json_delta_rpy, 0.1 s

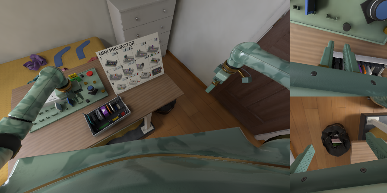R 400 -441 980, 0 0 -100, -56 83 0, 110. L 454 344 904, -1 -1 -100, 43 -90 0, 20. Base. Head -8 60. Camera 100 -9 1465, 49 -7 -87, -13 -99 0

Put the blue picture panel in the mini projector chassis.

{"left": {"position": {"x": 5.5, "y": 20.5, "z": -0.5}, "rotation": {"roll": 0.1, "pitch": -0.2, "yaw": -0.1}}}
